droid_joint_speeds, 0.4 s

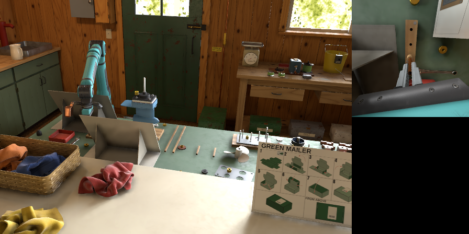R joints -17 10 101 0 69 92, 709 197 92, 0 0 -100, 96 26 0, 9. Base. Camera 2327 1118 967, -89 -20 -41, -22 97 2

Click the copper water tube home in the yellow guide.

[-0.05, -0.04, -0.19, 0.00, 0.22, 0.05, 1.00, 0.000, 0.000, 0.000]
